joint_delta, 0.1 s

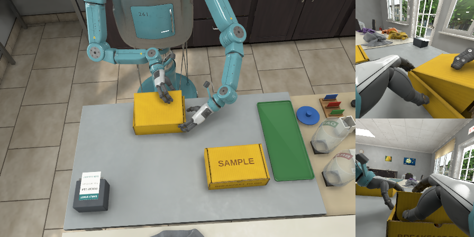R joints 39 13 -77 102 -40 -68 116, 500 69 899, 59 52 -62, 81 -32 49, 59, tips 14 8 124, 21 79 125, 5 85 126. L joints 60 28 -59 50 116 -52 -19, 589 121 848, -31 -68 -67, -91 42 0, 80, tips 15 1 124, 21 -95 125, 4 -94 125. Torso joints 305. Base. Camera 1286 114 1950, -54 -2 -84, 4 100 -5

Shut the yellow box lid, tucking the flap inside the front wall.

R494498510511529489491499t501500500i500501500m499499500 L500500500501500500500499t500500500i500502500m500500500 B500500500
